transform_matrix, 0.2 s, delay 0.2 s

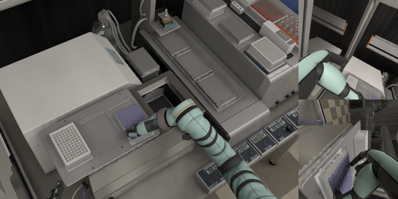R 535 -137 368, 63 -5 -78, 7 100 0, 42, tips 12 4 98, 12 79 98, 5 38 52. L 309 128 711, 56 -72 -42, -76 -65 10, 81, tips 13 10 103, 18 -89 104, 3 -89 105. Camera 105 158 1295, 44 -34 -83, -55 -83 5
right matrix: -0.774 0.074 0.629 0.535 0.056 0.997 -0.049 -0.137 -0.630 -0.003 -0.776 0.368; gripper: 0.042; thumb: 0.012 0.004 0.098; index: 0.012 0.079 0.098; middle: 0.005 0.038 0.052
left matrix: 0.342 -0.757 0.557 0.309 -0.262 -0.646 -0.717 0.128 0.903 0.100 -0.419 0.711; gripper: 0.081; thumb: 0.013 0.010 0.103; index: 0.018 -0.089 0.104; middle: 0.003 -0.089 0.105

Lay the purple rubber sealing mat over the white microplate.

right matrix: -0.774 0.074 0.629 0.535 0.056 0.997 -0.050 -0.137 -0.630 -0.004 -0.776 0.364; gripper: 0.027; thumb: 0.012 0.010 0.097; index: 0.013 0.067 0.098
left matrix: 0.342 -0.757 0.557 0.309 -0.262 -0.646 -0.717 0.129 0.903 0.099 -0.419 0.711
